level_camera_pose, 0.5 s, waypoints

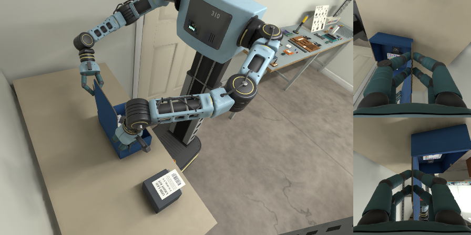R -235 645 624, 31 64 -70, 91 0 41, 0, tips 18 -6 131, 19 7 131, -19 7 130, -19 -6 130. L -59 619 374, -18 97 18, -69 0 -73, 0, tips 19 7 131, 19 -7 131, -19 -7 131, -19 6 130. Base. Camera 811, 16 75 64, 98 -21 0
R441661406531564430591500541000t500500500i500500500m500500500r500500500 L485655344482597518431500427000t500500500i500500500m500500500r500500500 B500500500

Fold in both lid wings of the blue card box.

R447661407500564423600500500000t500516492i500476486m500479488r500519489 L488655347476597509466500406000t500486492i500524486m500522488r500479488
